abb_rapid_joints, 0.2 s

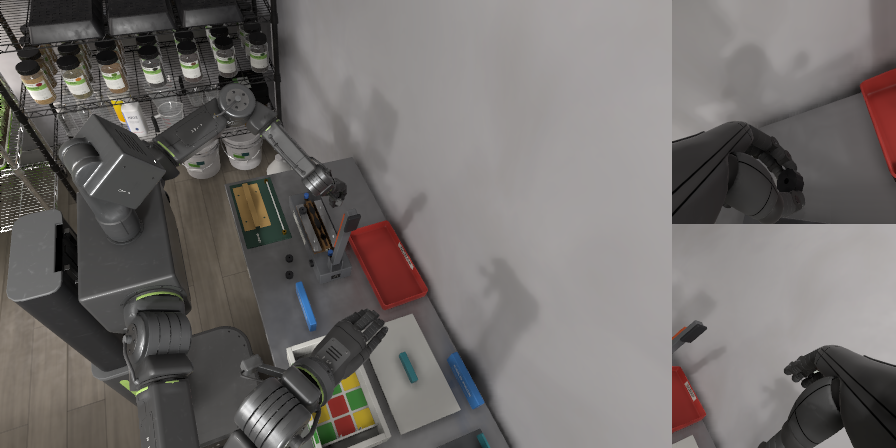R joints 142 96 -88 113 113 -74 0, 379 -371 1343, 44 24 -86, 76 41 50, 81, tips 13 -10 103, 18 89 104, 3 90 105, -11 90 102, -24 88 86. L joints 106 30 -131 93 63 -63 109, 599 198 948, -1 0 -100, -84 -55 1, 17, tips 13 -24 104, 20 -53 105, 5 -54 105, -9 -36 47, -18 -35 43. Torso joints 757. Base. Camera 232 -575 1978, 26 54 -80, 93 -35 7
T_ROB_R: MoveAbsJ [142.5,96.4,-87.6,113.5,112.8,-74.2,-0.1], vmax, fine, tool0;
T_ROB_R: g_MoveTo 80.6;
T_ROB_R: Set_thumb [12.5,-10.4,103.3];
T_ROB_R: Set_index [17.7,89.0,104.3];
T_ROB_R: Set_middle [3.3,89.6,105.3];
T_ROB_R: Set_ring [-10.5,89.9,102.2];
T_ROB_R: Set_little [-23.7,87.8,85.8];
T_ROB_L: MoveAbsJ [106.0,29.7,-130.8,93.1,62.9,-63.1,108.5], vmax, fine, tool0;
T_ROB_L: g_MoveTo 16.9;
T_ROB_L: Set_thumb [13.2,-24.1,104.2];
T_ROB_L: Set_index [20.3,-53.4,105.3];
T_ROB_L: Set_middle [5.5,-53.8,105.3];
T_ROB_L: Set_ring [-8.9,-36.0,46.6];
T_ROB_L: Set_little [-18.2,-35.0,42.6];
Set_torso [757.4];
Set_base [0.0,0.0,0.0];

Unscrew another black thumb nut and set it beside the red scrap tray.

T_ROB_R: MoveAbsJ [142.4,96.5,-87.7,113.5,112.8,-74.1,-0.2], vmax, fine, tool0;
T_ROB_L: MoveAbsJ [97.6,32.7,-123.9,79.1,64.4,-40.2,67.7], vmax, fine, tool0;
T_ROB_L: g_MoveTo 1.8;
T_ROB_L: Set_thumb [14.2,-44.1,96.2];
T_ROB_L: Set_index [18.3,-42.4,101.3];
T_ROB_L: Set_middle [4.4,-43.8,101.2];
T_ROB_L: Set_ring [-9.1,-36.2,46.2];
T_ROB_L: Set_little [-17.9,-35.0,42.6];
Set_base [0.0,0.1,0.0];
